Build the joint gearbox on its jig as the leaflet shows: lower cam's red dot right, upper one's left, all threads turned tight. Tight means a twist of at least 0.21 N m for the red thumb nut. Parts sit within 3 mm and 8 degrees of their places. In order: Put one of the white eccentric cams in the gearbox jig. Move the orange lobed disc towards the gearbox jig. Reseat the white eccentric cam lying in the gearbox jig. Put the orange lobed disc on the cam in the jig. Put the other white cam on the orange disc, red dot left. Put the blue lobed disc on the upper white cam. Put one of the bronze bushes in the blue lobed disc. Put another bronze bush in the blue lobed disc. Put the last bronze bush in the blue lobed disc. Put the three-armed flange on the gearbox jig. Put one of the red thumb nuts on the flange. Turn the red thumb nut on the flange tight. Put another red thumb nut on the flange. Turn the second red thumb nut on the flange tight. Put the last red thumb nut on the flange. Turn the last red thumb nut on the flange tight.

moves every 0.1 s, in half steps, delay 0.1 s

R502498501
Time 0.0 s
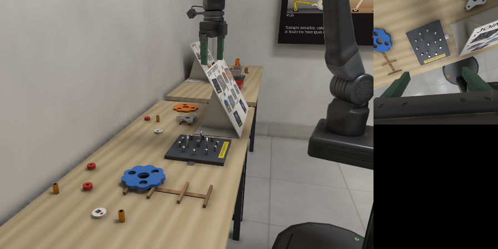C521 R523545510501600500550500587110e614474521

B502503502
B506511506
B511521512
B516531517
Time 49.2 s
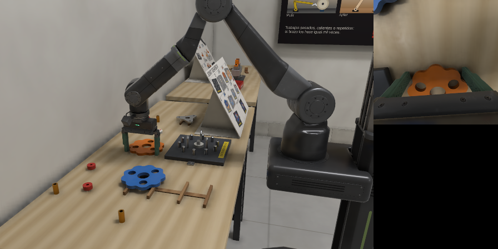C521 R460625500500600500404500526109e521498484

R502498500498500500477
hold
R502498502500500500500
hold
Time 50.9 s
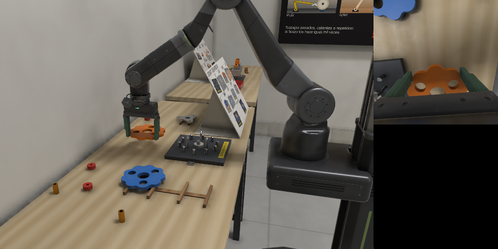C521 R462608500500600500404500526099e531489484

R590474492
R600488490
R604494490
R604498490
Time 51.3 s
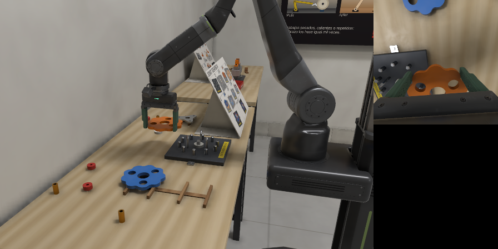C521 R481601498500600500404500526099e546478483

R602500490
R594508490
R582516493
R552526495
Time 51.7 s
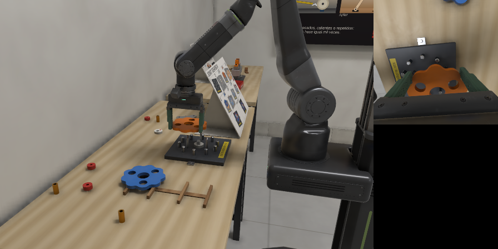C521 R502602496500600500404500526099e559472483

R520530500
R504520500
hold
hold
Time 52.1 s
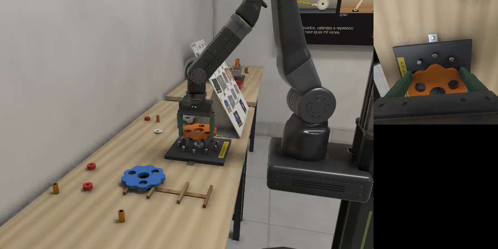C521 R509608496500600500404500526099e559472482

hold
R500510500
R500526500
R502536500
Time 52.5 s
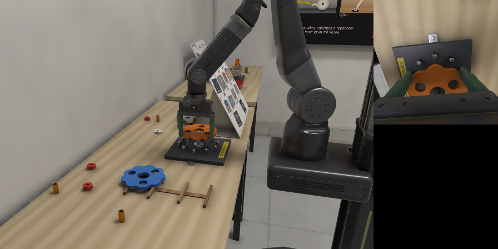C521 R509609496500600500404500526099e558472482

R502536500
R502530500
R502522500
R502512502
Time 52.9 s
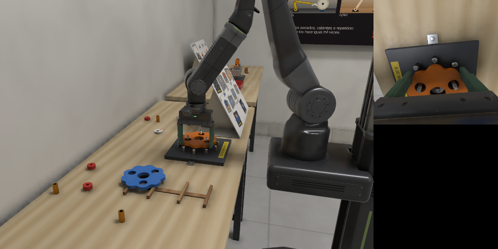C521 R509616496500600500404500526099e550476482

hold
hold
hold
R502500500
R502504500
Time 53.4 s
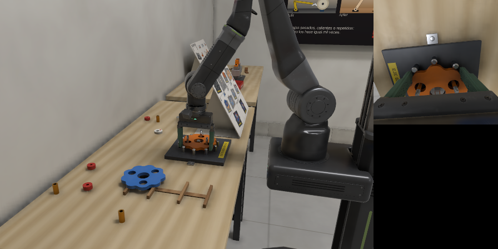C521 R509618496500600500404500526099e548477482

R502508500502498500500
R502508500
R502508500
R502508500
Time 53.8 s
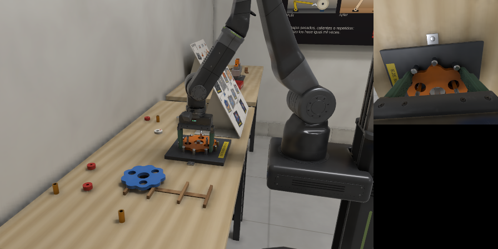C521 R509620496500600500403500526099e546478481

R502506500
R502502500
hold
hold
R502500500500500500510
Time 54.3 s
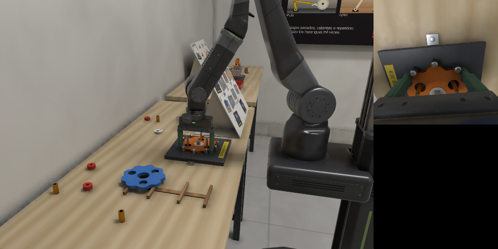C521 R509621496500600500403500526099e545479481

R502500500500500500506
hold
hold
hold
hold
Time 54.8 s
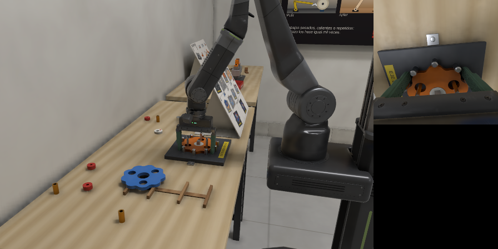C521 R509622496500600500403500526105e545479481

R500486502
R500462502
R502438500
R502422500
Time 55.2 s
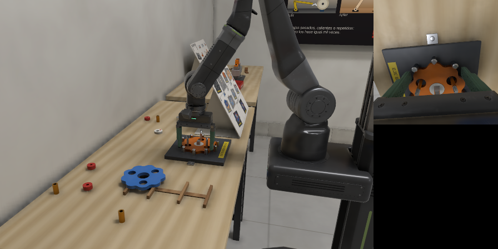C521 R509616496500600500403500526105e548477482

R492422512500496500494
R477432534500490500500
R461454559500484500484
R445480579500478500500
